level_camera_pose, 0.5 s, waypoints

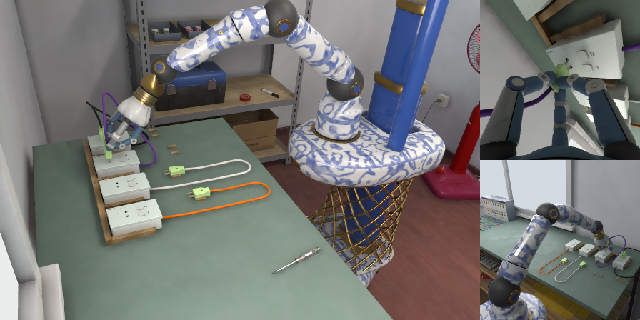R -320 598 978, -56 78 -29, 74 30 -61, 7, tips 0 -15 146, 2 2 141, -15 9 146. Base. Camera 686, 3 54 84, 100 -5 0
R420649495444578471574530439007t500500500i500500500m500500500 B500500500

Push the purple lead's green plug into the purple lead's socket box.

R420650495444578471574530439000t499512494i497498498m515487490
